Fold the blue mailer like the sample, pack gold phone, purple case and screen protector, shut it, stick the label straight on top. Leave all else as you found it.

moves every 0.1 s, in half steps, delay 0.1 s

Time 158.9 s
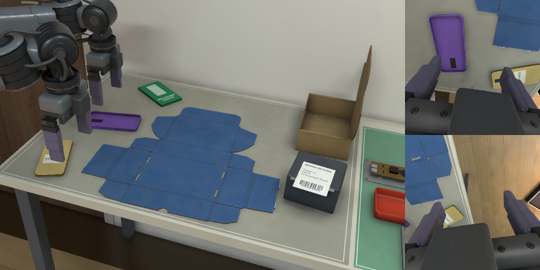C534 R436637443500600500469500405094e353599410 L440651520500600500469500405094e351600508

hold
R500496500 L500496500
R500484500e500484500 L500484500e500484500
R500468500e500466500 L500470500e500466502
R502458500e500458500 L500458500e500458500
R500450500e502460500 L500450500e501460496
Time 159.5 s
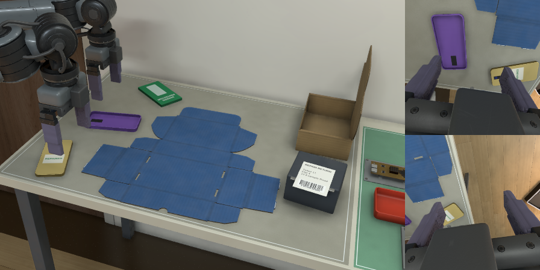C534 R436630443500600500469500405094e354593410 L440644520500600500469500405094e351594508

R500452500e502460500 L500452500e501460496
R500458500e500460500 L500458500e500460498
R500464500e500460500 L500462500e500460500
R500462500e500460500 L500462500e500460502
R500460500e500460500 L500460500e500460500
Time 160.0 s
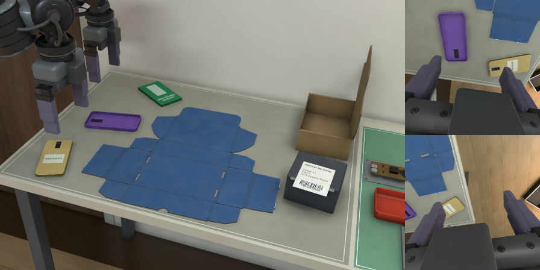C534 R436618443500600500469500405094e354581410 L440632520500600500469500405094e351583507

R500460500e500460500 L500460500e500460500
R500464500e498460500 L500464500e500460502
R500472500e498460500 L500472500e499460506
R500486500e498476500 L500486500e499474506
hold
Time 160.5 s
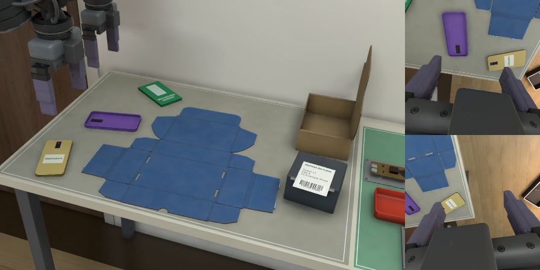C534 R436610443500600500469500405094e353571410 L440624520500600500469500405094e351573508

R498500500
hold
hold
R496512501497494493500 L490504488
R490524500492490486500 L476510473500498498500
R482536497487486479500 L458518454499498496500
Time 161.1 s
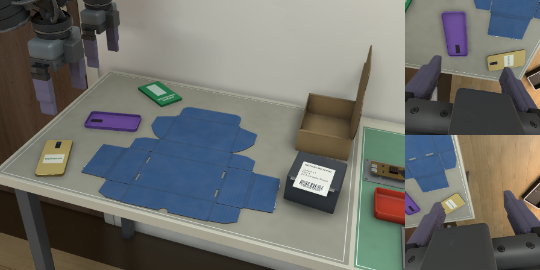C534 R436612443504600498472499404094e351572406 L438624518500600500469500405094e348572509

R482542499486480477500 L448524438499498496500
R478548498484476479500 L442528428499496496500
R476548498483476481500 L440530426497496495500
R475550493485474483500 L439530424497496495500
R474552489484472489500 L437528421497496493500
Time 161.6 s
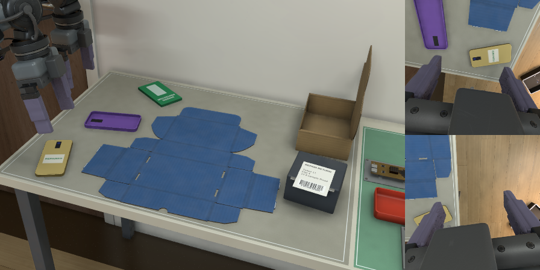C534 R429624442525596486491488401094e351571385 L423632500505600499472500404094e335567529

R474548487485472495500 L437528423497496493500
R476542487488472500500 L438530426497496495500
R477538484491474504500 L439530422497496495500
R477536482495474507500 L437530421497496495500
R477534482496474511500 L438530426499496496500
